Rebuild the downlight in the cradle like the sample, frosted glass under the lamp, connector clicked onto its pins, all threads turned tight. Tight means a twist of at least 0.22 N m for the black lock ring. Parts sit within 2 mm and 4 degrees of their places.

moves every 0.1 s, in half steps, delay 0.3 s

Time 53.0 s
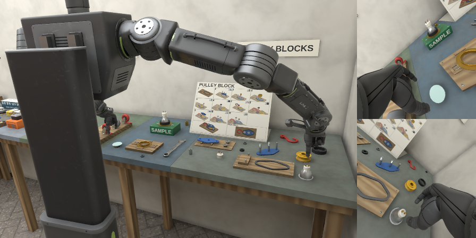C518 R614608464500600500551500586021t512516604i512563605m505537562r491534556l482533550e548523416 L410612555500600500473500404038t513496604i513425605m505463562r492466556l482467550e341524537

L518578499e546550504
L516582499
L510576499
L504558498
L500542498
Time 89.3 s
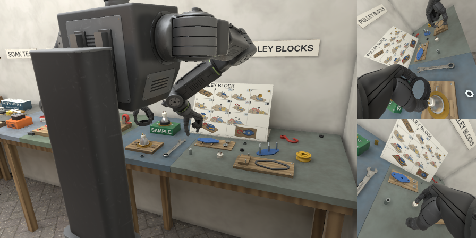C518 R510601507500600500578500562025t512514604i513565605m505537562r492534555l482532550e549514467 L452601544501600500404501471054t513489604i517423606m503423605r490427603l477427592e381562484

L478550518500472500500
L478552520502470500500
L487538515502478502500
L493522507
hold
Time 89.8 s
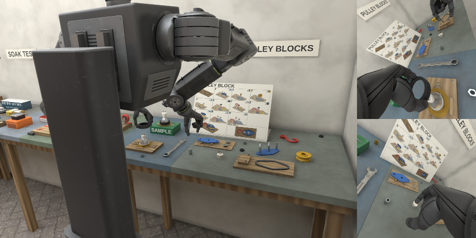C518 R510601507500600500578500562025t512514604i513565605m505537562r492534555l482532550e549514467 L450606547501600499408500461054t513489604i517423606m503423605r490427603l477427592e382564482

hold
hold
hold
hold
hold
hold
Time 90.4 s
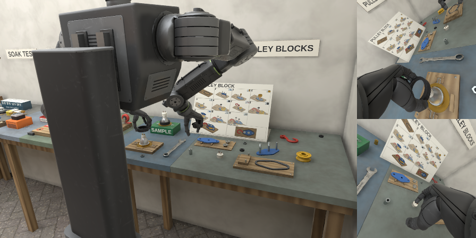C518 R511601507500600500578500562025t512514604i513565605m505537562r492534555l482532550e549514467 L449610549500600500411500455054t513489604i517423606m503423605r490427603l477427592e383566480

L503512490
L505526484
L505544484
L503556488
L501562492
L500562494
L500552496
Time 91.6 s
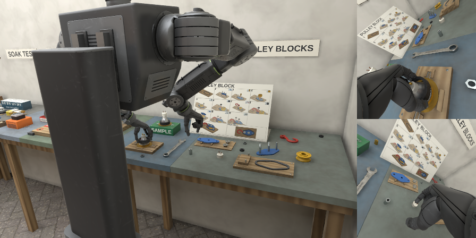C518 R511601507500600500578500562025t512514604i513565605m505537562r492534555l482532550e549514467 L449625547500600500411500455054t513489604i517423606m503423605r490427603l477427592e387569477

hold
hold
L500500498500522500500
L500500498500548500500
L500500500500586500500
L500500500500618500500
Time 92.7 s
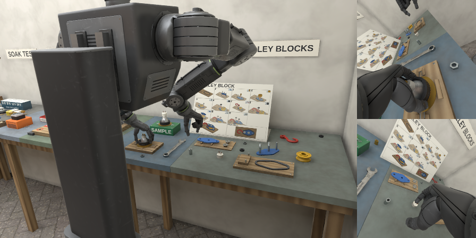C518 R510601507500600500578500562025t512514604i513565605m505537562r492534555l482532550e549514467 L449628547499600501400499498054t512490605i517423607m503424605r490427603l477427592e388564491

L502498498498630500500i500499500m500506500e597410614
L500500498498624500500i500502500m500504500e609408599
L498498498500626500500t498476497m500502500e620412584
L498498500502632502500e625424562
L498494500502640502500i500501500e621438544
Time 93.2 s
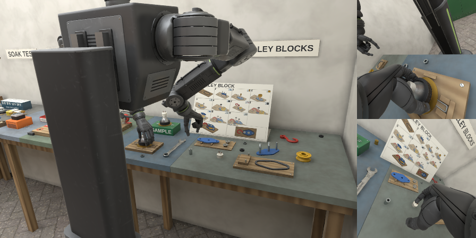C518 R510601507500600500578500562025t512514604i513565605m505537562r492534555l482532550e549514467 L450628547501600500449500586055t514495604i518426607m504429605r490427603l477427592e402550516

L498494500502646502500e608448529
L498494498500652502500t497477497i499503500m500504500
L498496496500654504500t497479497m500506499e567458511
L498496494500654504500i499506500
L498496494500654504500t499480497
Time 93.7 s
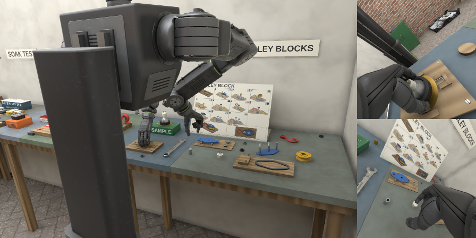C518 R511601507500600500578500562025t512514604i513565605m505537562r492534555l482532550e549514467 L450628548501600501534499594054t514493604i518425607m504427605r490427603l477427592e422535529

L499496492500654502500
L499496492500654502500
L499498490500656502500e489472509
L499498490500656502500e459488507
L499498490500656500500e427498504
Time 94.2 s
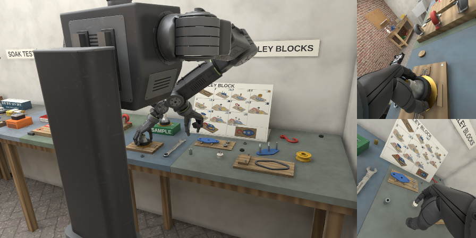C518 R511601507500600500578500562025t512514604i513565605m505537562r492534555l482532550e549514467 L450628548501600501595499530054t512491604i518425606m503426605r490427603l477427592e431526531

L499498490500650500500e402510498
L499498492500632500500e398512494
L501496492500606500500e408510491
L500496494502570498500e437508491
hold
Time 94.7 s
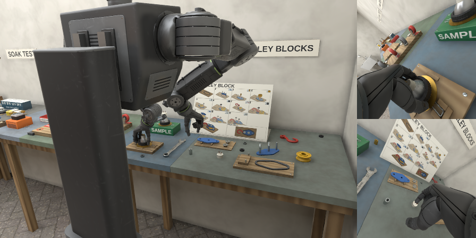C518 R511601507500600500578500562025t512514604i513565605m505537562r492534555l482532550e549514467 L450628547500600500575500434054t512491604i518425606m503426605r490427603l477427592e423523533

hold
hold
hold
Lt499483497i499508501m501510499
L500498496500500500500t500487499i500506501m501507500
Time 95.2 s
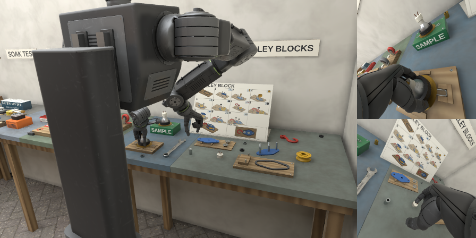C518 R511601507500600500578500562025t512514604i513565605m505537562r492534555l482532550e549514467 L450628547500600500527500404054t513490604i518423606m503424605r490427603l477427592e411525531

Lt500496500i500502500m500503500l500499500e496504498
Lt500501500i500500499m500499500r500499500
Lt500501500i500499500m500499500r500498500
L500498498500496500500t500502500i500498500m500498500r500497500l500498499
L500496498500476500500t500502500i500498501m500498500r500497500l500497499
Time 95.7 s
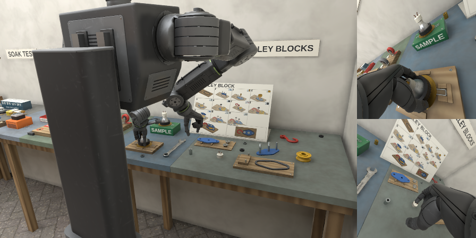C518 R511601507500600500578500562025t512514604i513565605m505537562r492534555l482532550e549514467 L450628547500600500526500404055t513490604i518422606m503424606r490427603l477427592e410525531

L502498498500452500500t500507500i500495500m500495500r500494500l500494498
L502498498500416500500t500510500i500495499l500495498
L502500498500386500500m500498500r500496500l500496498e552526498
L502498498500366502500i499500500m500501500e574514502
L502498498500356502500i500500499e588500505
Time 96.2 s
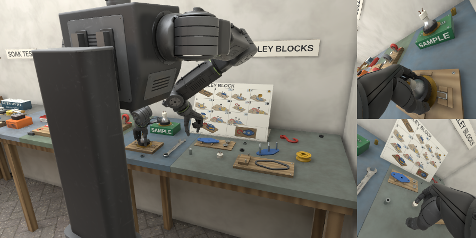C518 R511601507500600500578500562025t512514604i513565605m505537562r492534555l482532550e549514467 L450628547500600500540500408065t513496605i518417606m503419606r490422603l477422590e411526531

L502496498500354502500i500500499e584496503
L502496498500352502500i500502499e568500497
L502494500500352502500e553506494
L502496500500350500500
L502496500500350500500e521520492
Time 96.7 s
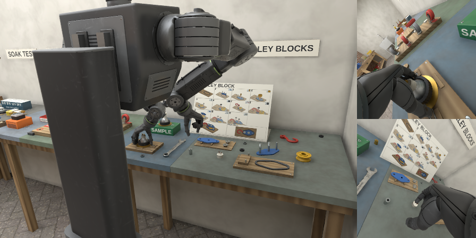C518 R511601507500600500578500562025t512514604i513565605m505537562r492534555l482532550e549514467 L450628547500600500596500473071t513502604i518418606m503419606r490419603l477422590e423528531

L502496500500352500500
L502496498500352500500
L500496498500352500500
L498498498500352500500
L496498498500352500500
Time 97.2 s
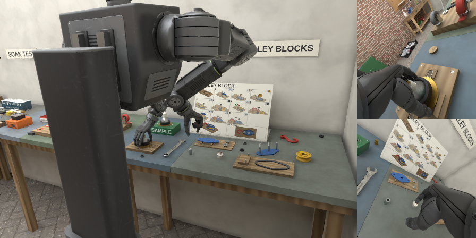C518 R511601507500600500578500562025t512514604i513565605m505537562r492534555l482532550e549514467 L450628548500600500581500559071t513502604i517419605m503419606r490419603l477422590e429531530

L496498496500352498500
L494496496500352498500
L496496496500352498500
L496496496500350498500
L498494496500350498500
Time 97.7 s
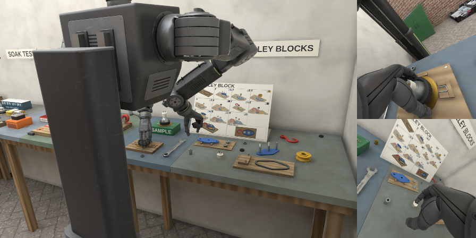C518 R511601507500600500578500562025t512514604i513565605m505537562r492534555l482532550e549514467 L450628547500600500485500599071t513502604i517419605m503419606r490419603l477422590e418534529

L498494494498350498500
L498494494500352498500
L500496494500352498500
L503494492500352498500
L503494492500354496500e489464507
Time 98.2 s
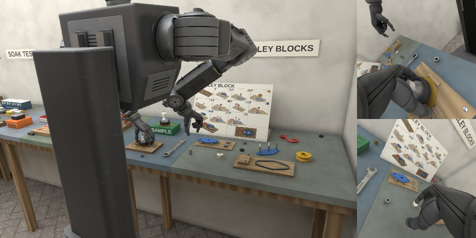C518 R510601507500600500578500562025t512514604i513565605m505537562r492534555l482532550e549514467 L449628547499600500409499541071t513502604i517419605m503419606r490419603l477422590e395530525

L501494492502372498500e505476510
L494496494502396500500e504494504
L493496491502422502500
L495494492500442502500
L496492494500462502500
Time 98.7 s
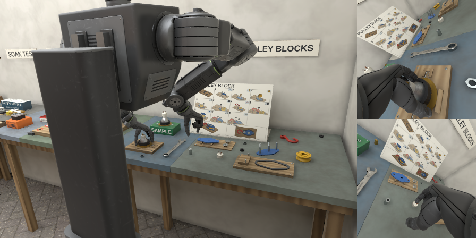C518 R511601507500600500578500562025t512514604i513565605m505537562r492534555l482532550e549514467 L450628547501600500414501450071t513502604i517419605m503419606r490419603l477422590e388524524

hold
L500496496
hold
hold
hold
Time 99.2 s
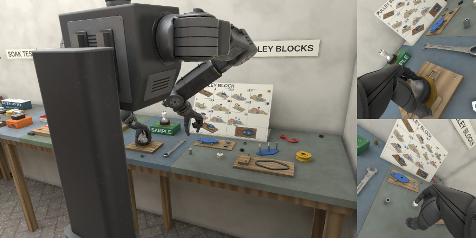C518 R510601507500600500578500562025t512514604i513565605m505537562r492534555l482532550e549514467 L449627546500600500435500424071t513502604i517419605m503419606r490419603l477421590e388524524

Lt500494500i500506500m500505500r500504500l499506501
Lt500488500i500512500m500511500r500510500
Lt500491500i500507500m500508500r500507500
L500498496500506500500t500498501i500501501m500499500r500502499l500496499
L498498494500524500500t500495501i500503501m500499500
L498498496500550500500t500486500i500508501m500502500
L500498498500586500500t501485499i500509500
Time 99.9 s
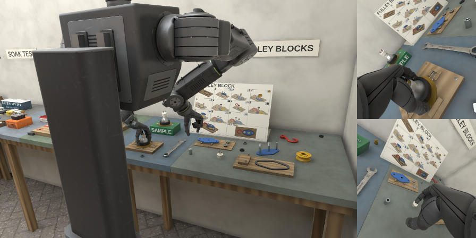C518 R511601507500600500578500562025t512514604i513565605m505537562r492534555l482532550e549514467 L450627547500600500435500424057t513493605i518424605m503424606r490427603l477430593e388524524

L500498498500616500500t501486498i500512500m500507499r500502500l500502500
L500498500500638500500t501486498i500512500r500504500l500503500
L496500500500648500500t501484497i500513499m501507499r500505500l500504500
L496498498500652500500t501482497
L496498498500652500500i500511500
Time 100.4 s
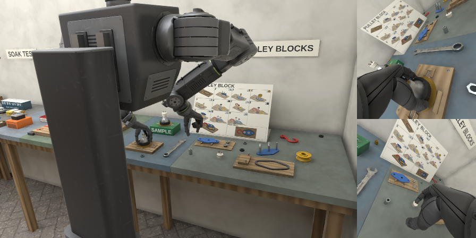C518 R510601507500600500578500562025t512514604i513565605m505537562r492534555l482532550e549514467 L450627547500600500412500453054t513490605i517424606m503423606r490426602l477425592e387523524

L498498498500652500500
L500498498498652500500
L502498498498652502500
L502498498498652502500t500482498m500505500r500503500
L504498496500654502500
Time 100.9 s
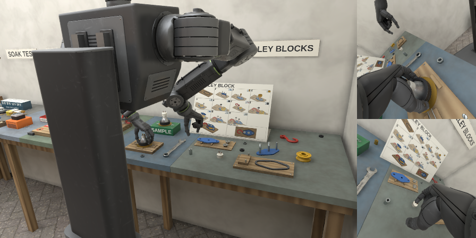C518 R511601507500600500578500562025t512514604i513565605m505537562r492534555l482532550e549514467 L449627547500600501413500549053t513491605i518426605m503425605r490430602l477429592e396528526

L504498496500654502500
L504498496500654502500
L504498494500654502500
L504498494500654502500t501481498i500508500m500503500e572480504
L505498492500654502500
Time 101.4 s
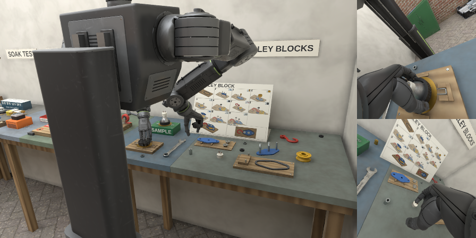C518 R511601507500600500578500562025t512514604i513565605m505537562r492534555l482532550e549514467 L449627548501600500497500600054t513493605i518427606m503426605r490431602l477429592e417533529

L503498492500654502500t500480498m500502500
L503498492500654500500
L503498490500654500500
L501498490500654500500
L501500488498654500500t498480497i499509499e485474509
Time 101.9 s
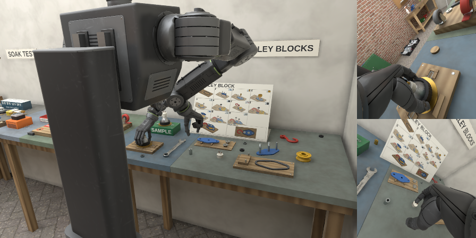C518 R511601507500600500578500562025t512514604i513565605m505537562r492534555l482532550e549514467 L450627548500600500584500555054t514493605i518427606m503426605r490432602l477429592e430529531

L499500488498654500500e451492506
L499500488498654500500e421502504
L499500486498650498500t497481498e402510498
L499498486500630498500e400510494
L497498488500604498500e410508491
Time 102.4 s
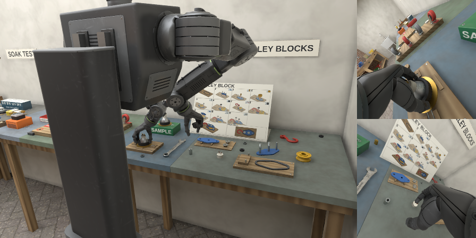C518 R511601507500600500578500562025t512514604i513565605m505537562r492534555l482532550e549514467 L450627548499600500590500457054t515492605i518426605m503426606r490432602l477429592e429522532

L499498490500568498500t496482498m500504500e437508491
hold
hold
hold
hold
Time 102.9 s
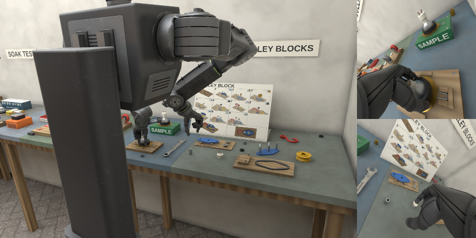C518 R510601507500600500578500562025t512514604i513565605m505537562r492534555l482532550e549514467 L450627547499600500530500405054t515491605i518425605m503425606r490431602l477429592e413524532

hold
Lt497487498i500508500
Lt499496500i500503500m500501500r500501500e490504497
Lt500501500i500499500m500499500r500499500
L499500492498494500500t500501500i500499500m500498500r500498500l500498500e487514493
L499500492498476500500t499501500i500498500m500498500r500497500
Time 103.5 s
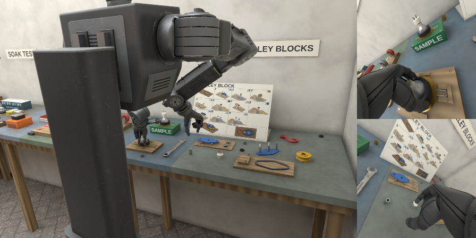C518 R511601507500600500578500562025t512514604i513565605m505537562r492534555l482532550e549514467 L450627547500600500523501403054t514491605i518425605m503425606r489431602l477429592e410524531

L500500494500452500500t499502500i500498500m500497500r500497500
L500500496500416498500t499507500i499495500m500495500r500493500l500494499e540522499
L502498498500388500500t500509500i499494500r500490500l500492498e562518503
L502498498500366500500i499498500m500498499r500492500e578510504
L502498496500358502500t500504499m500501499l500497499e592500505
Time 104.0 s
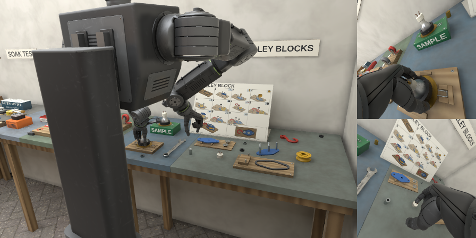C518 R510601507500600500578500562025t512514604i513565605m505537562r492534555l482532550e549514467 L450627547500600500529500404058t514493605i518422605m503422606r489429602l477427592e409526530

L504496496500352502500t499501500m500501500e588492503
L504496498500352502500i500501500e574498500
L504494500502350500500e556504496
L504496500502350500500
L502496498500350500500e519520491
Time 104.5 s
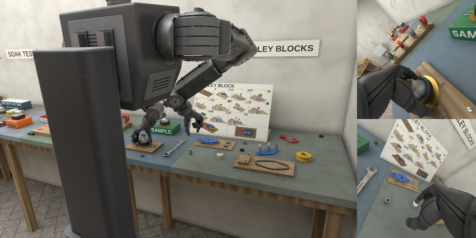C518 R511601507500600500578500562025t512514604i513565605m505537562r492534555l482532550e549514467 L449628547500600500588500452071t513502605i517418605m503419605r489419602l477419589e423528531

L500498498500352500500
L500496498500352500500
L500496498500352500500
L498496500500352500500e450516494
L496498498500352498500
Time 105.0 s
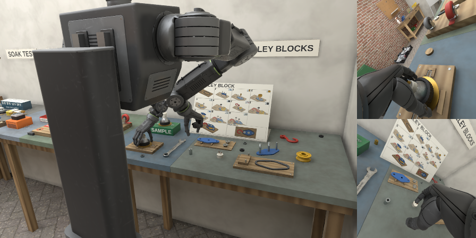C518 R511601507500600500578500562025t512514604i513565605m505537562r492534555l482532550e549514467 L450628547500600500582500557071t513502605i517419605m503419605r489419602l477419589e429530530

L496498498500352500500
L496498498500352500500
L496496498500352500500
L496496496500352500500
L498496496500352498500
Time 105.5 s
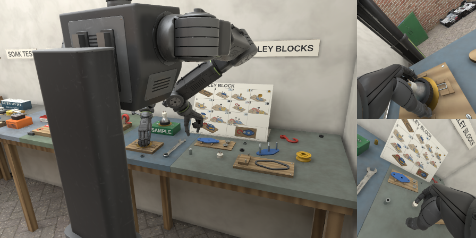C518 R511601507500600500578500562025t512514604i513565605m505537562r492534555l482532550e549514467 L450628547500600500498500600071t513502605i517419605m503419605r489419602l477419589e418533529

L498496494500352498500
L498494494502350498500
L498494494502350498500
L500494494502350498500
L502494494502354496500
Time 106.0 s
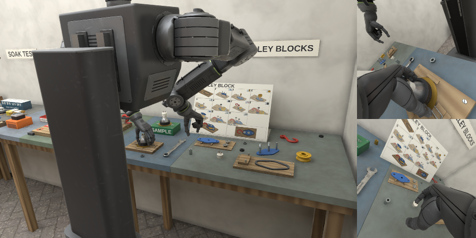C518 R510601507500600500578500562025t512514604i513565605m505537562r492534555l482532550e549514467 L449628547499600500415499553071t513502605i517419605m503419605r489419602l477419589e396530526

L501494492502374498500e501476508
L497496492500396498500e502494502
L493498491500422500500e496508496
L491500489500440502500e496512494
L495500492500462502500
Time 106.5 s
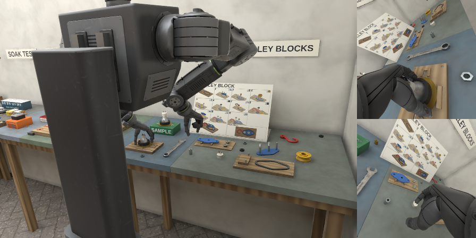C518 R511601507500600500578500562025t512514604i513565605m505537562r492534555l482532550e549514467 L450628547500600500405500467071t513502605i517419605m503419605r489419602l477419589e388523524

hold
hold
hold
hold
hold
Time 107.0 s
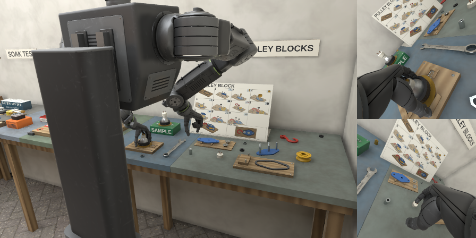C518 R510601507500600500578500562025t512514604i513565605m505537562r492534555l482532550e549514467 L449628546500600499431500428071t513502605i517419605m503419605r489419602l477419589e387524523

Lt500496500i500507501m500505500r500506500l500505502
Lt500490500i500508501m500500499r500512500l500510502
L500498498500502500500t500490500i500501501m500499500l500509502
L498498496500506500500t500499500i500501500m500501500r500501500l500500501
L498498496500524500500t500501500i500503500m500502500
L498498496500548498500t500494500i500508500m500505500r500499500
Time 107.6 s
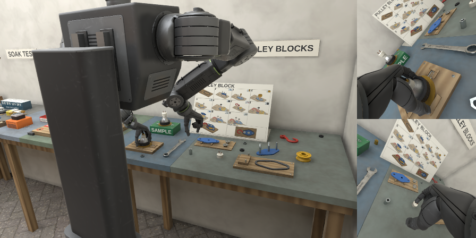C518 R511601507500600500578500562025t512514604i513565605m505537562r492534555l482532550e549514467 L449628546500600499432500427066t513498605i518420605m503419605r489424602l477424591e387524523

L502498498500584498500t501484500i500512501m500506500r501502500
L500498498500616498500
L496498498502638500500t501485498i500514500m500509500r500503500l500503501
L494498498502646500500r500503500l500504501
L494498498502650500500m501507499
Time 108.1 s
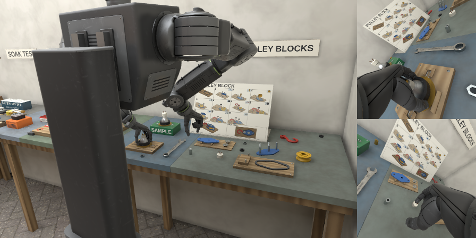C518 R511601507500600500578500562025t512514604i513565605m505537562r492534555l482532550e549514467 L449628546501600499419500442055t513490605i518423605m503421605r489426602l477424591e386524523

L496498498500650500500i500511499m501506499l500502500
L498498498500650500500t501483498r500502500
L498498498498650500500i500510500m500505500
L500498496498650500500
L502498496498650502500
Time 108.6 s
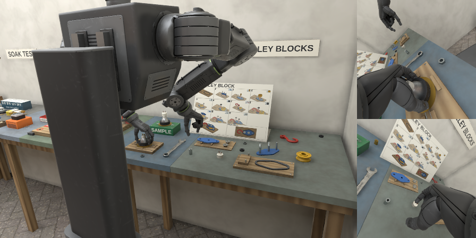C518 R511601507500600500578500562025t512514604i513565605m505537562r492534555l482532550e549514467 L449628547501600501409500543053t512491605i518426605m503425605r490428602l477429592e392528524

L502498494500650502500
L504498494500652502500t502482498i500508500m501503500r500503500
L505498492500652502500
L505496492500652502500i500506500m501501500r500503500
L503498490500652502500m500501500r501500500
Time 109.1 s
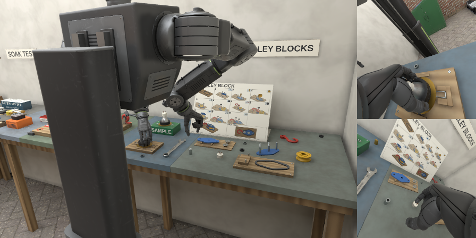C518 R511601507500600500578500562025t512514604i513565605m505537562r492534555l482532550e549514467 L449628547501600500487500599054t513493605i518427606m503426605r489430602l477429592e413533528

L503498490500652502500t498481498r500499500e552472508
L503498490500652500500t497480498r500498500e539464511
L501498488500652500500t497479498i500505500m500503500r500499500
L501498488500652500500r500501500
L499498486500652500500t496479498
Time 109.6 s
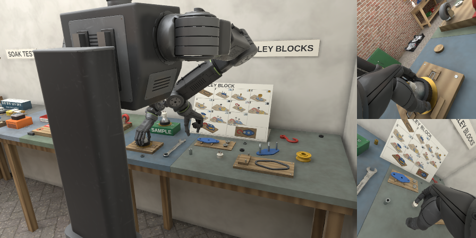C518 R511601507500600500578500562025t512514604i513565605m505537562r492534555l482532550e549514467 L450628548501600500577500563054t516494605i518428606m503427605r490432602l477429592e427531530

L497498484500652500500e487470509
L495500484500652500500t495481497r500499500e457486507
L495500484498650500500i499507500e430500502
L495500484498648498500t494482497i499508500e404506498
L495500484498628498500r500501500e400512492
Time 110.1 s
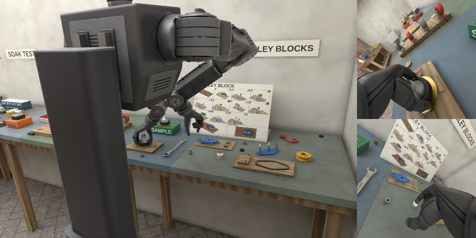C518 R511601507500600500578500562025t512514604i513565605m505537562r492534555l482532550e549514467 L450628548500600500595500467054t516492605i519426606m503426606r490432602l477429592e430523532

L495500486500604498500i499510500m501506499r500502500e407514489
L495500486500566498500e433512489
L495500488500536498500t493485498
hold
hold
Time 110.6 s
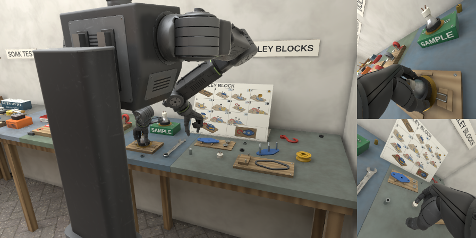C518 R511601507500600500578500562025t512514604i513565605m505537562r492534555l482532550e549514467 L450628547500600500536500407053t515491605i519425605m504424605r490431602l477429592e415524532

hold
hold
L498498496500500500500
hold
hold
hold
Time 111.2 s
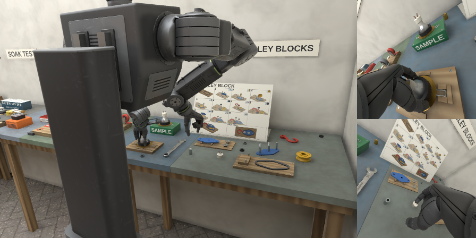C518 R511601507500600500578500562025t512514604i513565605m505537562r492534555l482532550e549514467 L450628547500600501526501403054t514491605i519425605m505424605r489431602l477429592e410525531

Lt497483498i498509500r501502500
L500498498500500500500
hold
hold
Lt499482498
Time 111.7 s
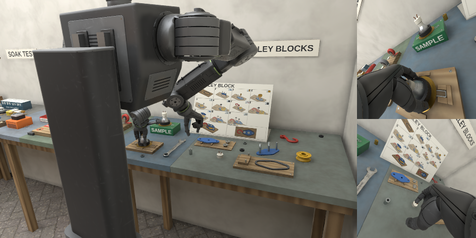C518 R511601507500600500578500562025t512514604i513565605m505537562r492534555l482532550e549514467 L450628547500600502525502403054t512491605i519426606m505425605r489431602l477429592e410525531

hold
L497498492t500490500i499504500m500503500r500501500
L493500487496498498500t500499500i500501500m500501500r500501500e486504497
L491500485494496498500t500501500i500499500m500499500r500499500l500499500e480506494
L491500485t500501500i500498500m500498500r500498500l500498500e486502497
L495500488496486498500t499502500i500498500m500498500r500497500l500499500e496506498
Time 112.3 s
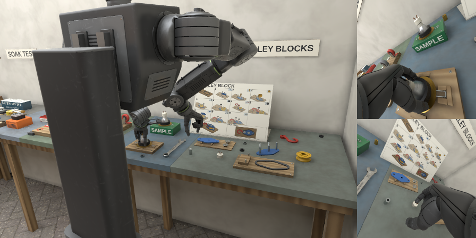C518 R511601507500600500578500562025t512514604i513565605m505537562r492534555l482532550e549514467 L451628548499600502525502403054t511492605i519426606m504425605r490431602l477429592e411525531

L499498490498468498500t499503500i499499500m500498500r500496500l500498500e512510499
L500498494498438500500t500508500i499495500m500494500r500490500l500492498
L502498496500402500500i498495500m499494500l500492497
L502500498498376502500m499497500e566520501
L500500496498360502500t501502500i499501500m499502500e588504507
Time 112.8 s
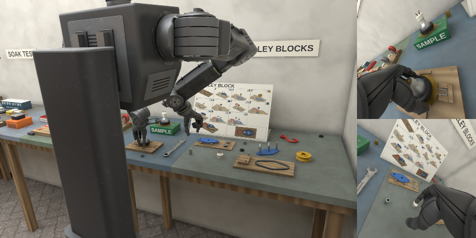C518 R510601507500600500578500562025t512514604i513565605m505537562r492534555l482532550e549514467 L449628546500600500531500405061t512495605i519421605m505421605r489428602l477426592e409526530

L502498498500354502500i500503500e594490507
L502494498500352502500e582492504
L504494500500350502500e566498499
L502494500500350502500
L502496500500350502500e527516490
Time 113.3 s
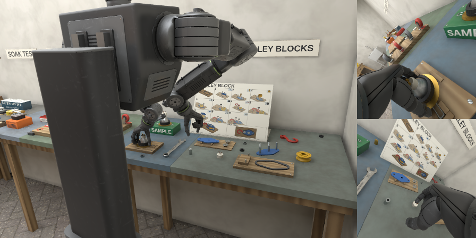C518 R511601507500600500578500562025t512514604i513565605m505537562r492534555l482532550e549514467 L449628546501600499588499453071t512502605i517418605m504418605r489419602l477421590e420529531

L502496498500350500500
L502498500500352500500
L500498498500352500500
L498498498500352500500
L496498498500352500500
